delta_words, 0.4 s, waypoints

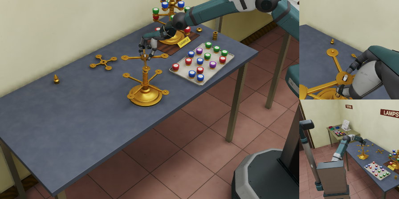R -21 997 1445, -29 91 -28, -74 -3 67, 20, tips 16 22 124, 15 69 125, 6 45 63. Base. Camera 1240, 0 66 75, 100 0 0

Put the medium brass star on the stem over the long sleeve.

R right 1 down 65 tipaway 0 close 15t501522494i503479494m500500500 B500500500
